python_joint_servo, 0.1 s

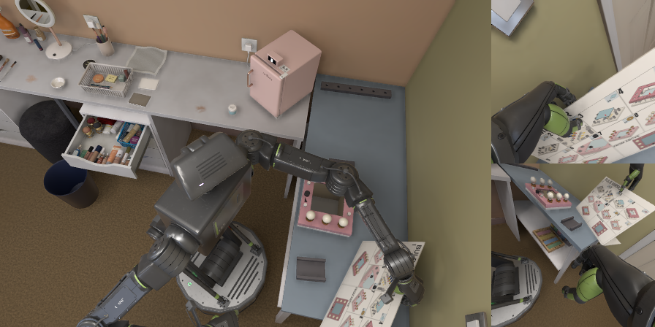R joints -41 57 22 135 86 -62 -24, 237 -244 119, -18 20 -96, 65 76 3, 26, tips 15 18 124, 15 75 126, 6 43 74, -10 40 66, -21 39 59. L joints 90 14 -88 50 69 -68 40, 685 100 248, -10 1 -99, -99 1 10, 27, tips 15 -26 124, 23 -68 126, 6 -68 125, -10 -40 66, -21 -39 60. Torso joints 442. Base. Camera 367 -319 1441, -26 41 -87, 84 54 0
right.servo_j([-0.708, 0.991, 0.377, 2.363, 1.496, -1.078, -0.424])
right.gripper.move(0.026)
right.move_thumb(0.015, 0.018, 0.124)
right.move_index(0.015, 0.075, 0.126)
right.move_middle(0.006, 0.043, 0.074)
right.move_ring(-0.010, 0.040, 0.066)
right.move_little(-0.021, 0.039, 0.059)
left.servo_j([1.579, 0.236, -1.531, 0.879, 1.204, -1.184, 0.693])
left.gripper.move(0.027)
left.move_thumb(0.015, -0.026, 0.124)
left.move_index(0.023, -0.068, 0.126)
left.move_middle(0.006, -0.068, 0.125)
left.move_ring(-0.010, -0.040, 0.066)
left.move_little(-0.021, -0.039, 0.060)
torso.move(0.442)
base.move(0.000, 0.000, 0.000)

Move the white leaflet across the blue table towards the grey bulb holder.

right.move_little(-0.022, 0.039, 0.059)
left.servo_j([1.579, 0.233, -1.529, 0.870, 1.206, -1.183, 0.686])
left.move_middle(0.006, -0.068, 0.126)
left.move_ring(-0.010, -0.040, 0.065)
